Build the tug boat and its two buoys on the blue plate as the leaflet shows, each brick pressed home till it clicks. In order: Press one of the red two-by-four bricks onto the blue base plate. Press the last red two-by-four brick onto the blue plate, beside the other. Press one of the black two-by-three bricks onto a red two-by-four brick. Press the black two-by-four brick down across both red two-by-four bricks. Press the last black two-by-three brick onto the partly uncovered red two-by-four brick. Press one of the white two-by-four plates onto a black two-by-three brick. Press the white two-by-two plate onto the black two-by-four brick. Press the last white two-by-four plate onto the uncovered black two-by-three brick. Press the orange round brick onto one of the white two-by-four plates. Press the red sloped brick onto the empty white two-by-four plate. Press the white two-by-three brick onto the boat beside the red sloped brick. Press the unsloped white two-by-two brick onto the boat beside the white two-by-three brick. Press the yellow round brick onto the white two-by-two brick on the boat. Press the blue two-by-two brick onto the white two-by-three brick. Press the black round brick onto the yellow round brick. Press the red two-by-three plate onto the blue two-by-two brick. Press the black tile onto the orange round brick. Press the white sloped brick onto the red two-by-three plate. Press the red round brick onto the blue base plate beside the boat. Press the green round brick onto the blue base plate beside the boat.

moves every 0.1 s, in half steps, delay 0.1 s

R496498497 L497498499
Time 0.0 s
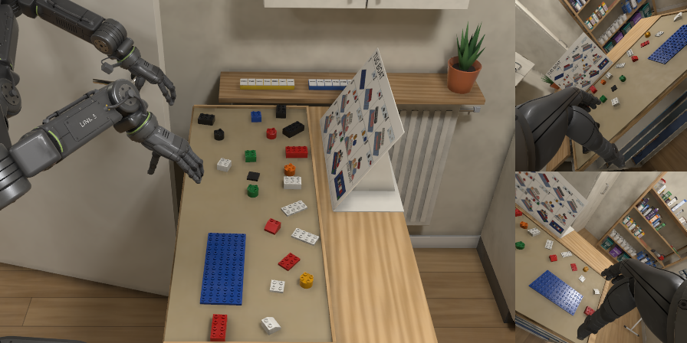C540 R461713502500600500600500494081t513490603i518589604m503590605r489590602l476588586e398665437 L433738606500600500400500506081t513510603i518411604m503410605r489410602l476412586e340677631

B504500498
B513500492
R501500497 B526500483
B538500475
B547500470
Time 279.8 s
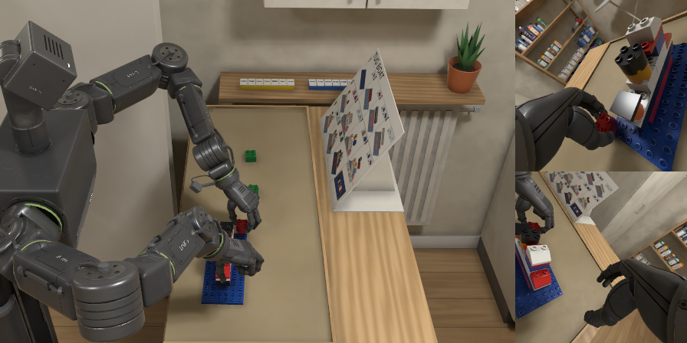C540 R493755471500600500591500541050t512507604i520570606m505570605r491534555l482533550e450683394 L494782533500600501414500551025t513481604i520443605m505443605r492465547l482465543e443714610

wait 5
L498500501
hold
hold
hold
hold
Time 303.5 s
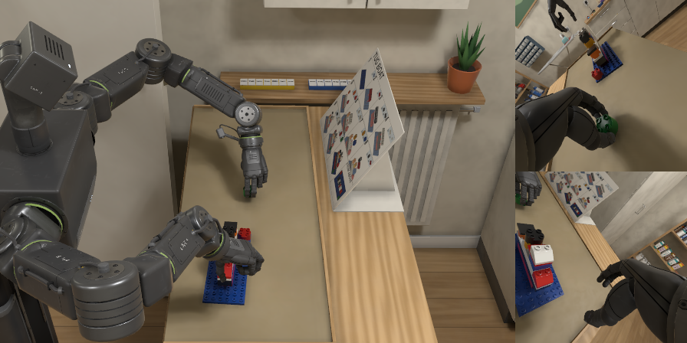C540 R493755471500600500591500541050t512507604i520570605m505570605r491534555l482533550e450683394 L497785571500600500483500599026t513483604i520444605m506444605r492467554l482467549e431715618

L430454394t501486497i499506498m499508497r500500498l501500498
L432452389t501484496i499507498r500500498l500500498
L434452385498498501500i499508498m500509497r500500498l500500498
L437452382t501484496r500500498l500500498
L442450379r500500498
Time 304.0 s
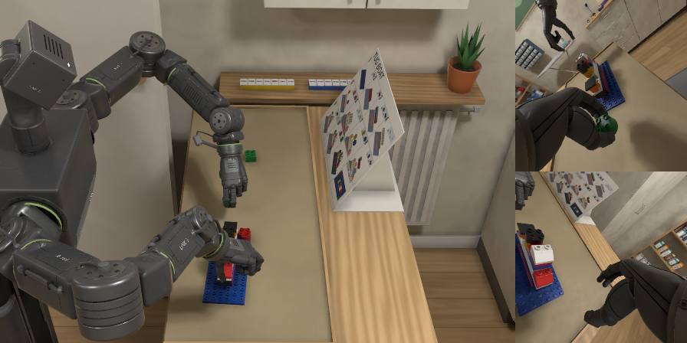C540 R493755471500600500591500541050t512507604i520570606m505570605r491534555l482533550e450683394 L484776550500600501482499598025t513482604i520444605m505444605r492467551l482467546e428711619

L448450378r500499498l500499498e554468470
L456450376
L464450374
L474450372498498501500
L483450371r500499499l500499499
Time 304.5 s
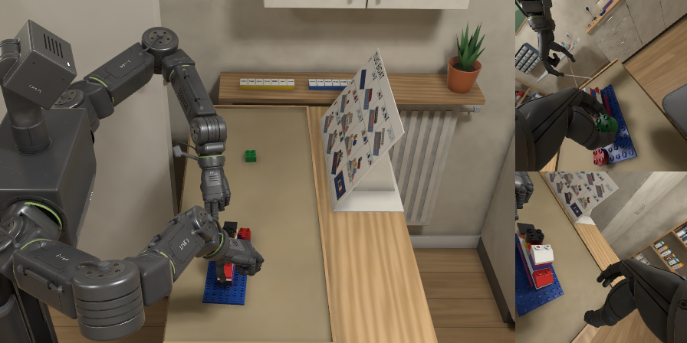C540 R493755471500600500591500541050t512507604i520570606m505570605r491534555l482533550e450683394 L475766525500600500481500598025t513482604i520444605m505444606r492466549l482466543e438705613

L492452371e591452406
L502454368
L509464369499498498500
L513490372r499499499
L515524384
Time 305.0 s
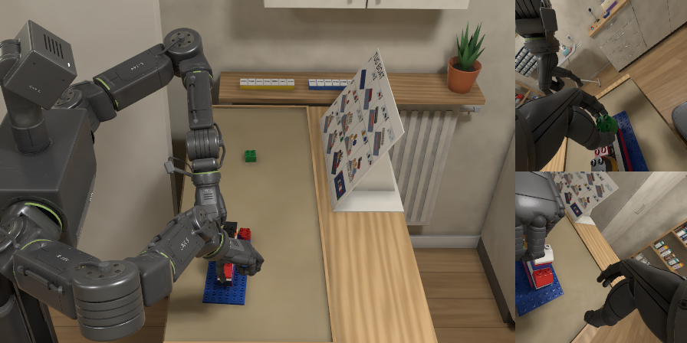C540 R493755471500600500591500541050t512507604i520570606m505570605r491534555l482533550e450683394 L474757499500600501480499598025t513482604i520444605m505444606r492465548l482465543e457695595

L512568415e554532413
L507600449e540554441
L502614479e526568464
L499610494e518574477
L498592501e511560490
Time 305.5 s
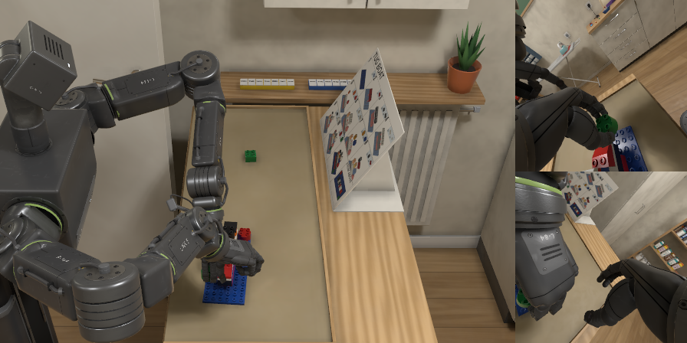C540 R493755471500600500591500541050t512507604i520570606m505570605r491534555l482533550e450683394 L477772485500600501480499598025t513482604i520444605m505444606r491464547l482465543e467701578

L499568503
L499540503
hold
hold
hold
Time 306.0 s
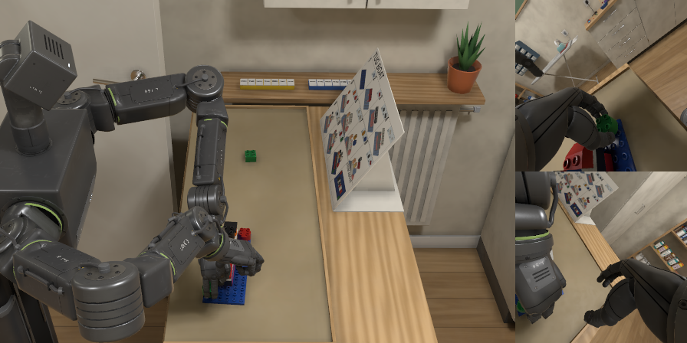C540 R493755471500600500591500541050t512507604i520570606m505570605r491534555l482533550e450683394 L477783485500600500480500598025t513482604i520444605m505444606r491464547l482465543e469710576

hold
L498500501
hold
hold
L497500504
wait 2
L498500501
L498500501
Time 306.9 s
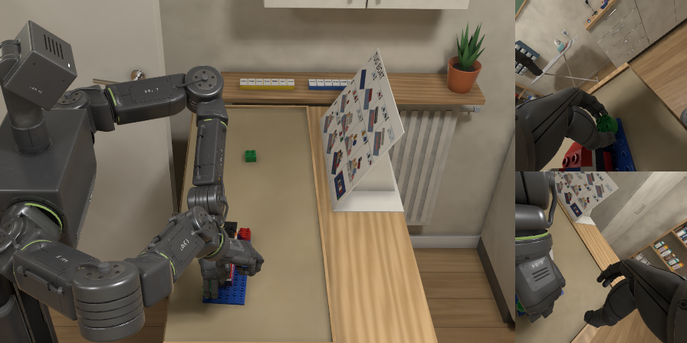C540 R493755471500600500591500541050t512507604i520570606m505570605r491534555l482533550e450683394 L477784485500600500480500598025t513482604i520444605m505444606r491464547l482465543e469710576

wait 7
L498502501
L498506501
L498510501
L498510501
L498510501
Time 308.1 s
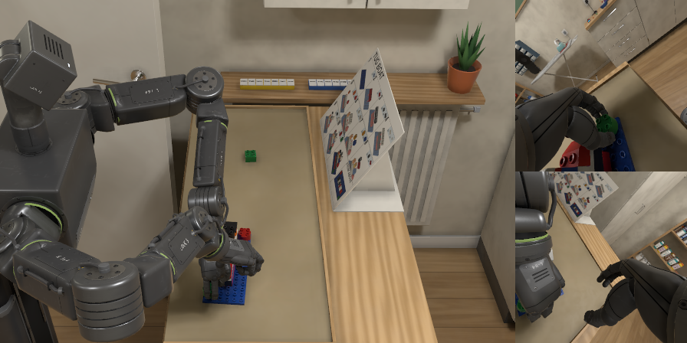C540 R493755471500600500591500541050t512507604i520570605m505570605r491534555l482533550e450683394 L477785485500600500480500598025t513482604i520444605m505444606r491464547l482465543e469711576

L496508500i499507498m500510496
L496508500
L496508502
hold
L498504501
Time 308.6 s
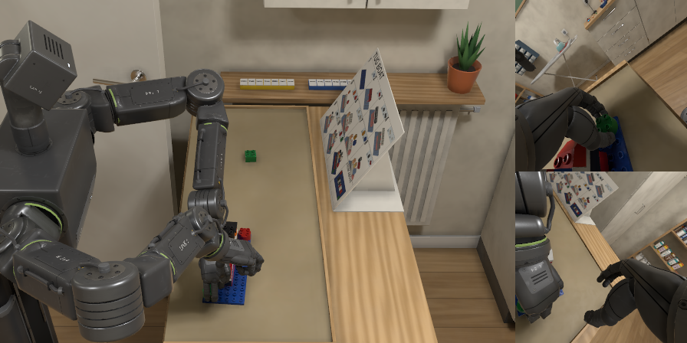C540 R493755471500600500591500541050t512507604i520570606m505570605r491534555l482533550e450683394 L477786485500600500480500598025t513482604i520444605m506445605r491464547l482465543e469712576

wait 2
L498506501t502475493i499511497m499513495l500500501
L498510501t503466487i498515495m499517492
L496514502
L496518502t504465486i498515495m499517492
L498520501
L498518501
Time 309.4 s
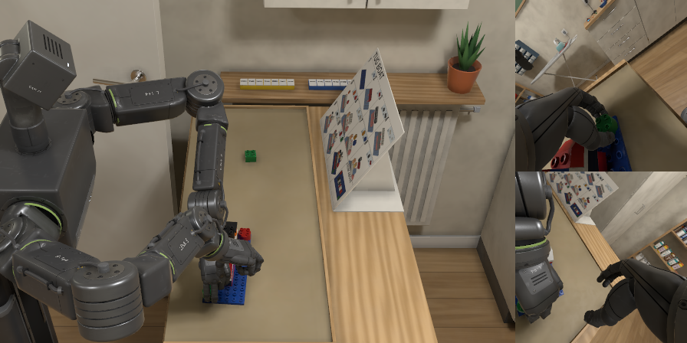C540 R493755471500600500591500541050t512507604i520570606m505570605r491534555l482533550e450683394 L477787485500600500480500598024t513482604i520445605m505445605r491464547l481465543e469713576

hold
hold
hold
L498510501t502482496i499508498m500509497
L498504501t500499500i500500501m500501500
L498500501t500501500i500499500m500499500
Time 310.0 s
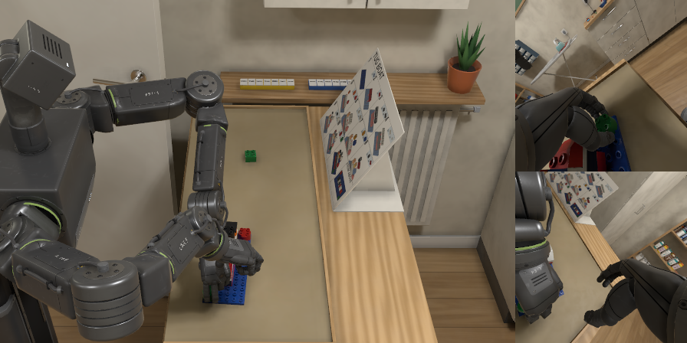C540 R493755471500600500591500541050t512507604i520570605m505570605r491534555l482533550e450683394 L477788485500600500480500598024t512482604i520445605m504445605r491464547l481465543e469713576

L499498503t500501500i500498500m500498500
L499496503t500501500i500498499m500498500
L496490502t500502500i500497500m500498500
L491474500t500507500i500492500m500491500r500500502l500500501
L482456500t500509500i500488500m501487500r500501503l500500503
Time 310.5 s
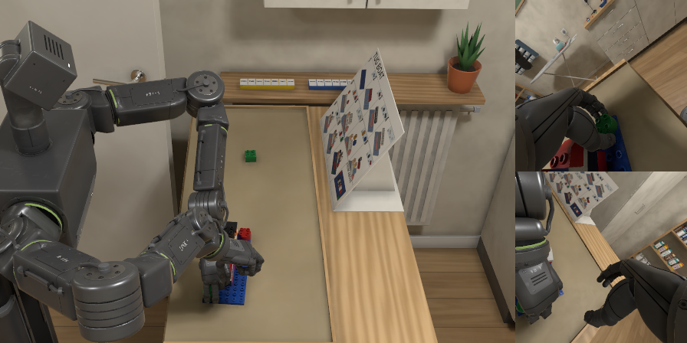C540 R493755471500600500591500541050t512507604i520570605m505570605r491534555l482533550e450683394 L477787485500600500480500598030t512485604i520442605m504442605r491464547l481465543e469713576

L467434501t500506500r500502506l500501503
L453420500e493450513
L446414501r500500503l501502503e492444511
L446418501r500500502
L454430499i499499500l501501502
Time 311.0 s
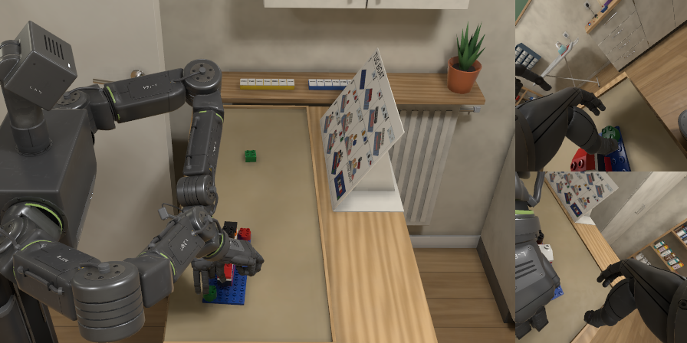C540 R493755471500600500591500541050t512507604i520570606m505570605r491534555l482533550e450683394 L471775485500600500480500598050t512492604i520430605m505430605r491466553l481467547e468706578

L466448500r500500502l500500502
L478470500
hold
hold
hold
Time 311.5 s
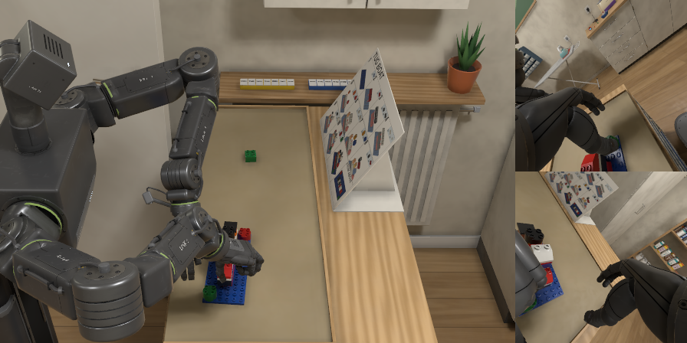C540 R493755471500600500591500541050t512507604i520570606m505570605r491534555l482533550e450683394 L464765485500600500480500598050t512493604i520429605m505429605r491466555l482467550e467700579

hold
hold
hold
hold
hold
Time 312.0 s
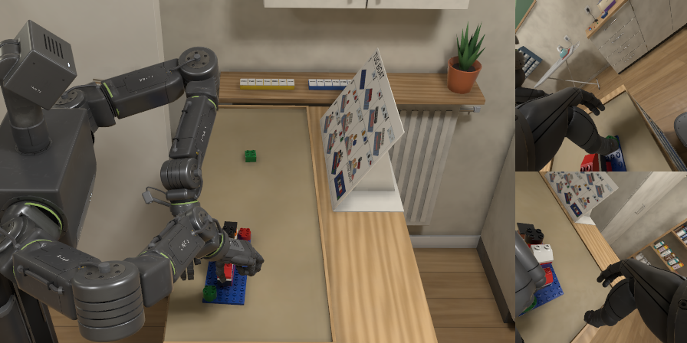C540 R493755471500600500591500541050t512507604i520570606m505570605r491534555l482533550e450683394 L464765485500600500480500598050t512493604i520429605m505429605r491466556l482467550e467699579

hold
hold
hold
hold
hold
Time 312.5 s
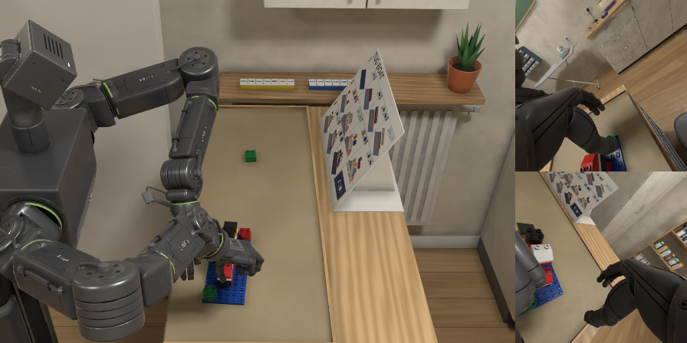C540 R493755471500600500591500541050t512507604i520570606m505570605r491534555l482533550e450683394 L464765485500600500480500598050t512493604i520429605m505429605r491466556l482467550e467699579

done
